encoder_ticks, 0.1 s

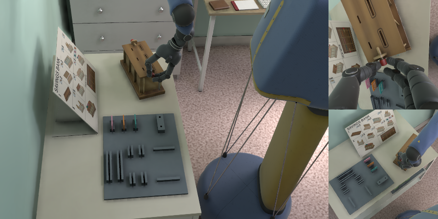R joints 101 17 -123 135 -68 -39 24, 576 -29 941, 45 7 -89, -89 1 -45, 8, tips 0 -16 177, 15 17 178, -15 11 177. Torso joints 789. Camera 466 1281 2110, 3 -69 -73, -99 -10 6
3198,2246,648,3584,1273,1605,2320,8,0,-16,177,15,17,178,-15,11,177,789

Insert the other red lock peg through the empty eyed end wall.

3198,2245,648,3584,1273,1605,2320,10,0,-18,177,15,19,178,-15,13,177,789
